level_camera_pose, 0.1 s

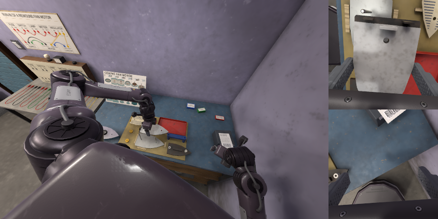R 307 601 171, 20 94 28, 81 0 -59, 110. L -94 671 377, 0 100 0, 20 0 98, 93. Head 36 51. Camera 838, 0 78 63, 100 0 0
R577650293520594528581500441110 L477668344500600500520500598093 E500500

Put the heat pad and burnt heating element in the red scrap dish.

L487671353500600500520500598089 E499500
